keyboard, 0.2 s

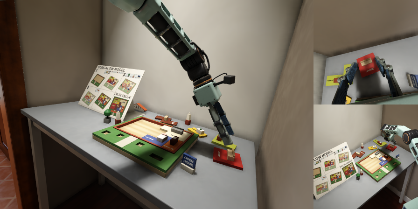R 258 191 445, 51 83 -23, -50 7 -86, 66. Base. Camera 283, 2 24 97, 100 -10 0

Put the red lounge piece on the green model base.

> d12 f9 s2 k4 q4 l1
